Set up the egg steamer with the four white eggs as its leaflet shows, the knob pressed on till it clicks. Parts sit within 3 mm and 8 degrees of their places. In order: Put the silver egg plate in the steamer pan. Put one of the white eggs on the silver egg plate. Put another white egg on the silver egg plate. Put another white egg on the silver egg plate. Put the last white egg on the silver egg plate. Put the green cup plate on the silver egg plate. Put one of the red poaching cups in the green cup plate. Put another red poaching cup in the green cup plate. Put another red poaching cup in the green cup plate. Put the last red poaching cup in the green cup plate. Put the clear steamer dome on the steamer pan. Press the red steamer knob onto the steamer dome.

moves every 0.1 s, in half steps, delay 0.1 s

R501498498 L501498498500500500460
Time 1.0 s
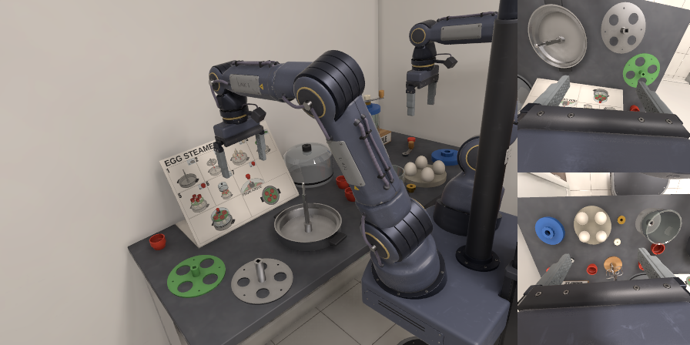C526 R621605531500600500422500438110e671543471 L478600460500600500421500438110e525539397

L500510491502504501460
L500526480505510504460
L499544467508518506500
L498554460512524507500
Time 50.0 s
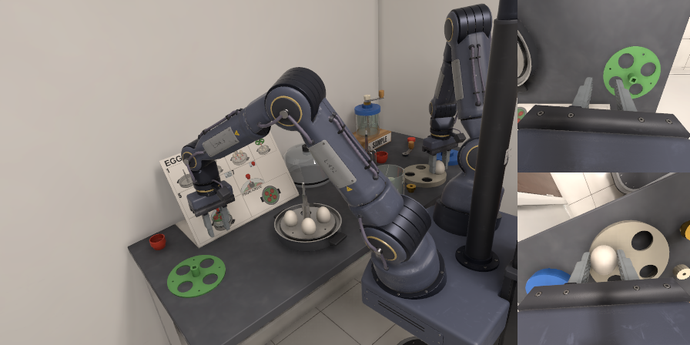C526 R641666535500600500405500468042e633540496 L454640450500600500413500451036e512546411

R501500498
hold
R501496498
R500480500
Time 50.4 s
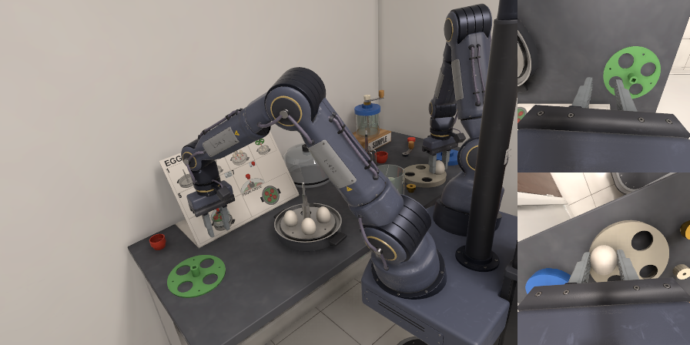C526 R641666535500600500405500468042e633540496 L454640450500600500413500451036e512546411

R495464498
R471462496
R442468492
R416476492500500500500
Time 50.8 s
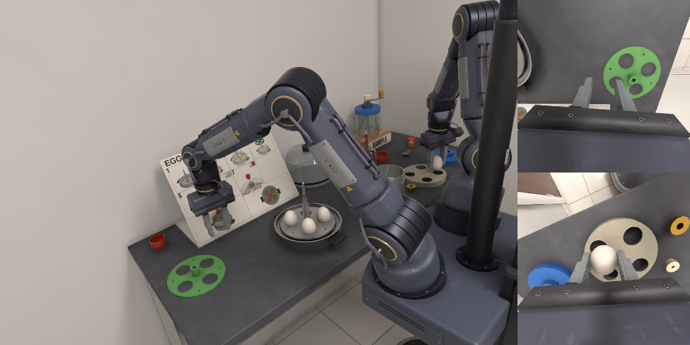C526 R634659535500600500405500468042e634537488 L454640450500600500413500451036e512546411

R403480488e451494478
R396484487e441498481
R392486488
R391490489
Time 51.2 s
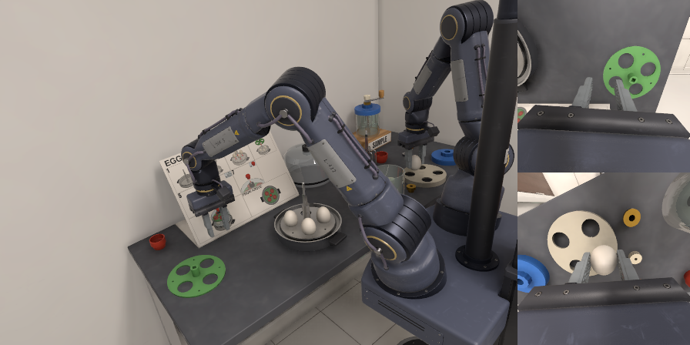C526 R613656533501600500405501469042e622537483 L454640450500600500413500451036e512546411

R393490490
R396490489
R395490486
R394490482
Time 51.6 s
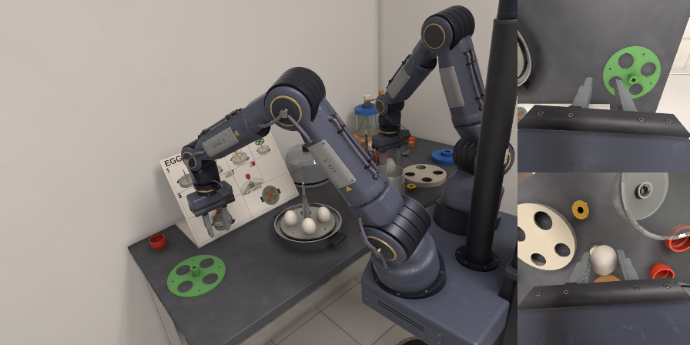C526 R590654530501600500405501469042e610539480 L454640450500600500413500451036e512546411

R393490475e442516472
R399490467e445516467
R404492460
R405494454
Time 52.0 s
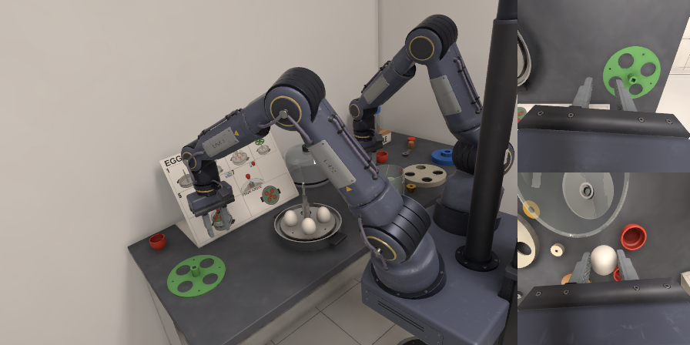C526 R568652523501600500405501469042e598542473 L453640450500600500413500451036e512546410

R407494448
R409494443
R410494441
R410496441e459526460
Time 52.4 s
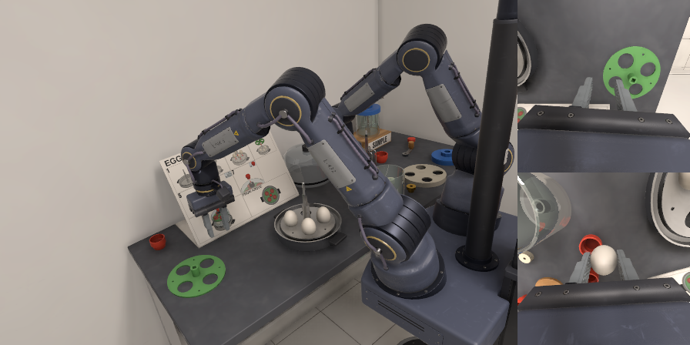C526 R549651512501600500405501469042e590546465 L453640450500600500413500451036e512546411

R409496443e456530461
R409498443e456532465
R410500445e457534473
R419504451e459534478
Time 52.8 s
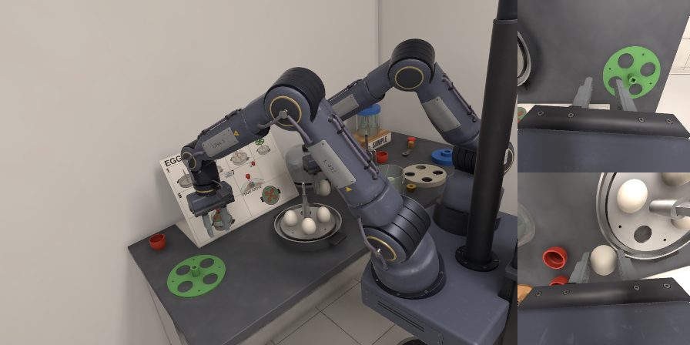C526 R529651500501600500405501469042e581552457 L453640450500600500413500451036e512546411

R430506456e464534482
R448510469
R466514478
R484508491
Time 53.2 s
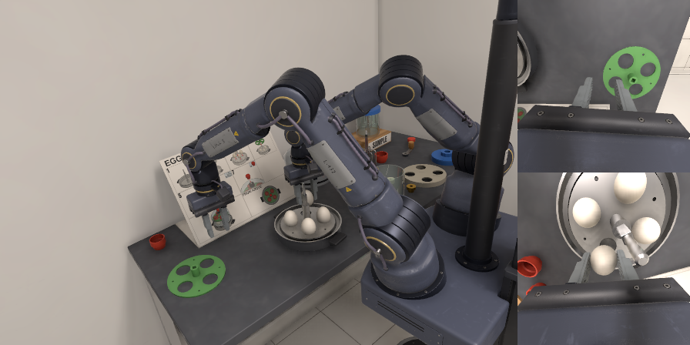C526 R517654493501600500405501469042e575559454 L453640450500600500413500451036e512546410

R497502497
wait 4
R504498502
R504496502
hold
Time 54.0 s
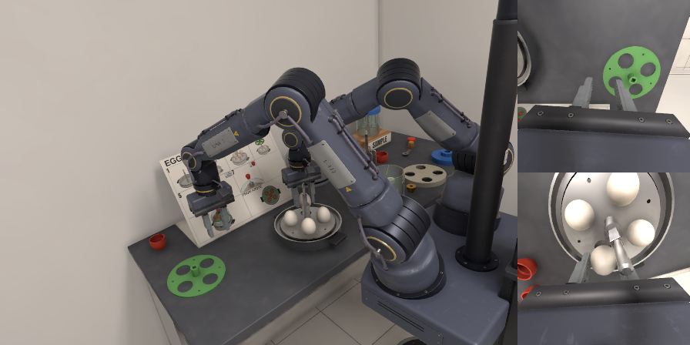C526 R516654492500600500405500469042e574559454 L453640450500600500413500451036e512546410

hold
hold
R504512500
R506526501
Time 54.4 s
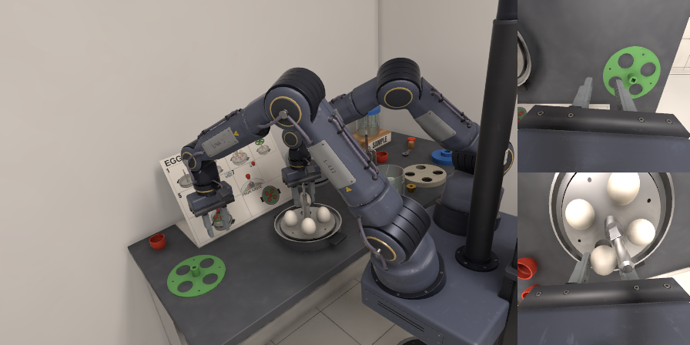C526 R516655492500600500405500469042e574559454 L453640450500600500413500451036e512546410

R504528502
R502522501
R503516499
R504512500
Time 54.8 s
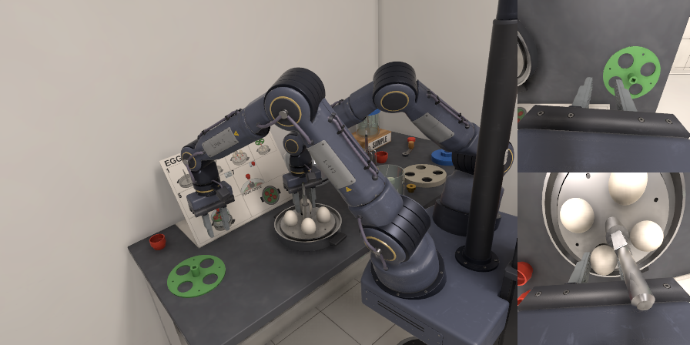C526 R516660493500600500405500469042e572561455 L453640450500600500413500451036e512546410

R504506500
hold
hold
R502500501499500502512
hold
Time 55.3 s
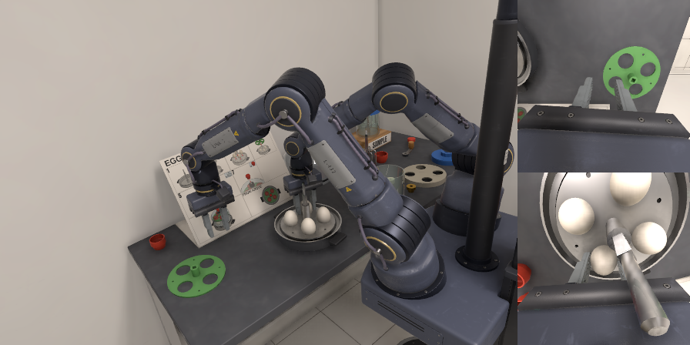C526 R517661493500600500405500469042e572561455 L453640450500600500413500451036e512546410

hold
hold
R503498499
hold
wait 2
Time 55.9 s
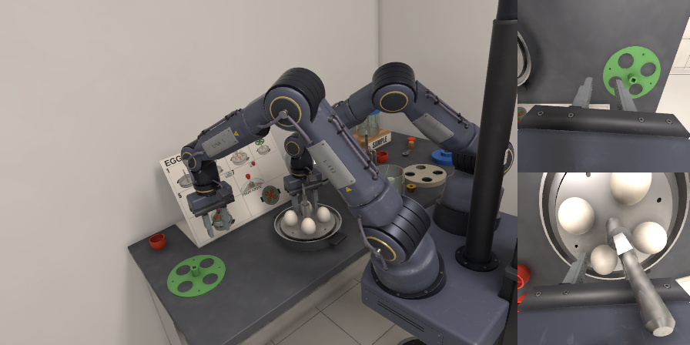C526 R517661493500600500405500469054e572561455 L453640450500600500413500451036e512546411

R503476499 L486514498500500500508
R502452501 L467530496
R505438504 L444550493
R516442514 L430558491499502502500
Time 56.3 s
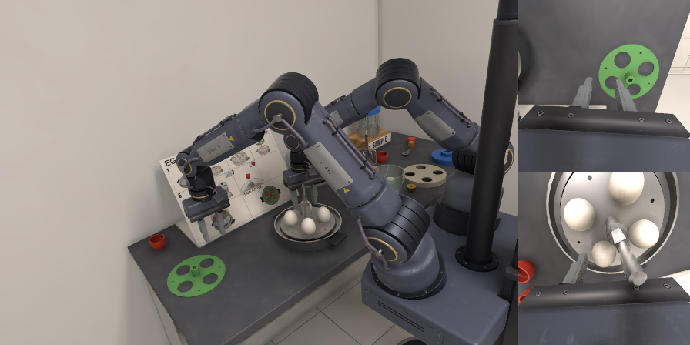C526 R517653493499600500405499469054e575558455 L447646449501600500413501451038e506550414

R534448537e526474511 L424558489
R554456561 L430552491
R567464577 L452540494
R572468584 L470532498
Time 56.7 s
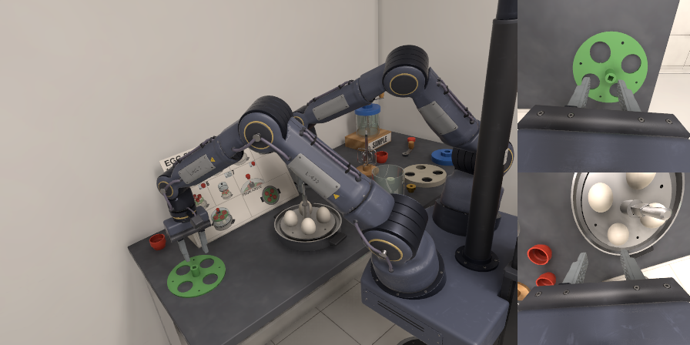C526 R526644504499600500405499469054e582552460 L432658447500600500412500452044e495561419

R574470585 L487516499501502503500
R575470583e529482539
R575468583
R573468582
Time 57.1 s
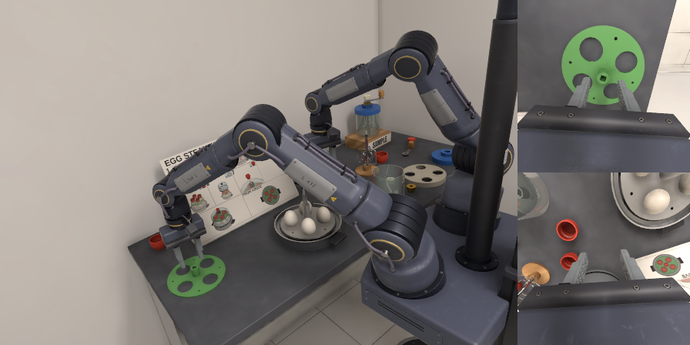C526 R541638522499600499405499468054e589547469 L430660447500600500412500453044e494563420

R570466583
R572464584
R569464583
R569464583
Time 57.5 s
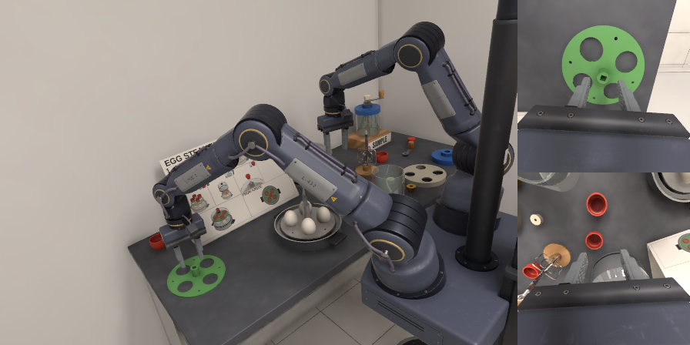C526 R555631540499600499405499468054e596544479 L430660447500600500412500453044e494563420

R570466585503500499500e516502544
R571470586e510506546
R572478584
R574486585
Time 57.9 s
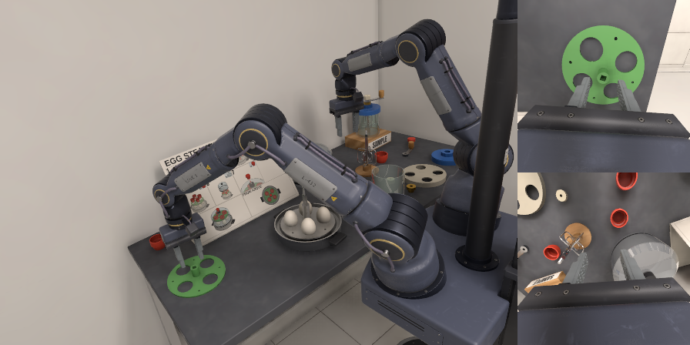C526 R570624558500600500405500468054e600545489 L430660447499600500412500452044e494562420

R578500582
R579516574
R582534567
R581546560e507528553
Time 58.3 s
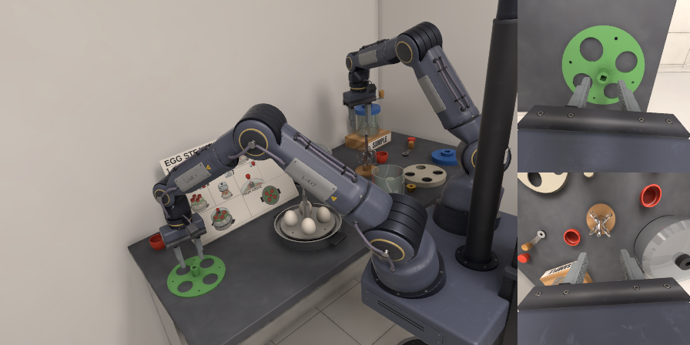C526 R585627574500600500405500468054e604548501 L430660447499600500412500452044e494562420

R577554553e503530552
R567552542
R551540529
R536528518
